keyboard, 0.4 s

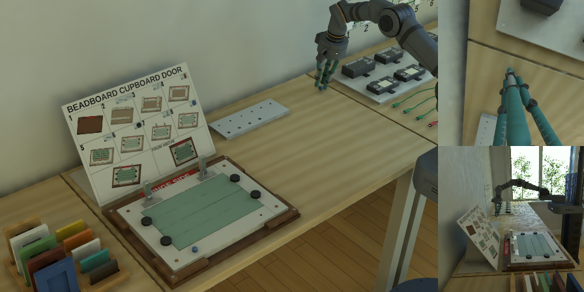R 380 1094 1940, -11 98 14, 99 8 14, 22. Base. Camera 1906, 0 58 82, 100 0 0

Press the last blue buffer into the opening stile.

> a1 f6
